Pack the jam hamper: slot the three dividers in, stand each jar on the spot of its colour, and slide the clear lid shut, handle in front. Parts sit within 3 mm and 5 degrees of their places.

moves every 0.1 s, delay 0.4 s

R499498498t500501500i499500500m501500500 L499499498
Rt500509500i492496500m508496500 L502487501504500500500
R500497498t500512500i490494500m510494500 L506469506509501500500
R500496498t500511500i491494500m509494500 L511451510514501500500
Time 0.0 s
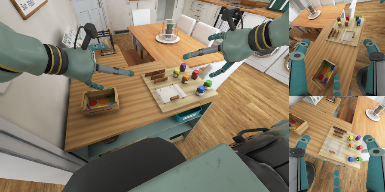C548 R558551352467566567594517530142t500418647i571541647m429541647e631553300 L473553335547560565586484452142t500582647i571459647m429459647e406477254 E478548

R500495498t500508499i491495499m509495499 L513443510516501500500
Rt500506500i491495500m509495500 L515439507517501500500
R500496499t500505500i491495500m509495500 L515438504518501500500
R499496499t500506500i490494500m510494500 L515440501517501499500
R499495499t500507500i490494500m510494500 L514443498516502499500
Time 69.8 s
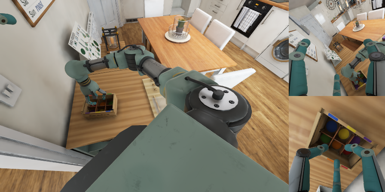C554 R432640354509600502401509490053t500464646i530517647m471517646e495571358 L444505324511525596599506487142t500582647i571459647m429459647e420467203 E453554

R562498515502498490500
R562499515502498490500
R562499515502498491500
R562499515502497491500
R562499515502498491500
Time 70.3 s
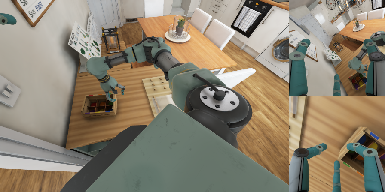C554 R461639362522597506404523487060t500462646i533519647m468519646e514566367 L443505324511525596599506487142t500582647i571459647m429459647e420467202 E453554

R561499515502498491500
R561499515502498491500
R561498515502497491500
R562499515502497491500
R562499514502498491500
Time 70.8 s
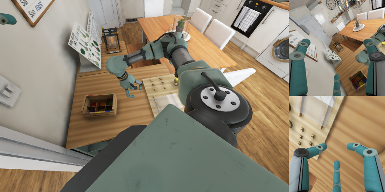C554 R489639369535593509408536484060t500462646i533519647m468519646e533563370 L443505324511525596599506487142t500582647i571459647m429459647e419467202 E453554

R562499514502498491500
R562499514502498491500
R562499515502497491500
R562499515502498491500
R561499515503498491500
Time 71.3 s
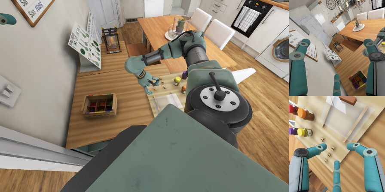C554 R518639376547587513415549482060t500462646i533519647m468519646e553561368 L443505324511525596599506487142t500582647i571459647m429459647e419467202 E453554

R562499515503498491500
R562499515503497491500
R562500515502497491500
R561500514502497491500
R561500514502498491500
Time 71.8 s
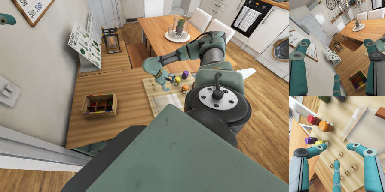C554 R546639384558580518423561481060t500462646i533519647m468519646e571559363 L443505324511525596599506487142t500582647i571459647m429459647e419467202 E453554

R562500514502498491500
R562500515503498491500
R561500515503497492500
R558500514502497492500
R549499511502498493500
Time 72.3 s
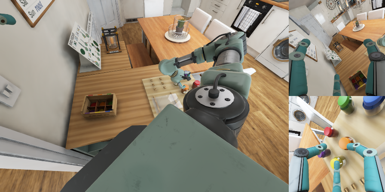C554 R574640391568570523433571480060t500462646i533519647m468519646e585557355 L443505324511525596599506487142t500582647i571459647m429459647e419467202 E453554

R536499508501498495500
R520499504501499497500
hold
hold
hold
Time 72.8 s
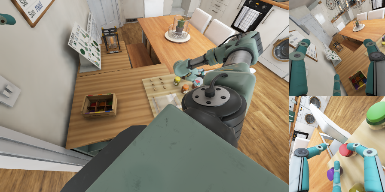C554 R602640398575560527444580480060t500462646i533519647m468519646e594554349 L443505324511525596599506487142t500582647i571459647m429459647e418467202 E453554

hold
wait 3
R499498498
hold
hold
hold
